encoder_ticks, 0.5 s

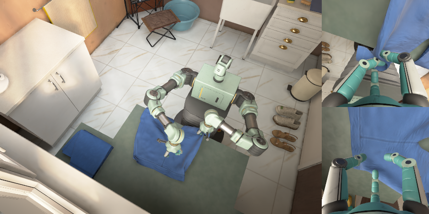R joints 109 18 -98 82 -112 106 47, 564 -69 929, 12 0 -99, -95 30 -11, 48, tips 0 -32 146, 28 16 147, -28 16 146. L joints 107 24 -85 128 -106 108 32, 333 63 913, 0 0 -100, 79 -62 0, 18, tips 0 17 144, -17 9 134, -11 -9 141. Torso joints 216. Base. Camera 929 46 2183, -44 -23 -87, -47 88 0
3288,2256,935,2985,774,3255,2579,48,0,-32,146,28,16,147,-28,16,146,3263,2326,1077,3509,843,3282,2409,18,0,17,144,-17,9,134,-11,-9,141,216,0,0,2048

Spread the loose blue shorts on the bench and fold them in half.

3258,2129,934,2815,763,3245,2629,48,0,-32,146,28,16,147,-28,16,146,3264,2326,1078,3510,843,3283,2410,18,0,-5,131,-29,16,119,11,5,125,216,0,0,2048
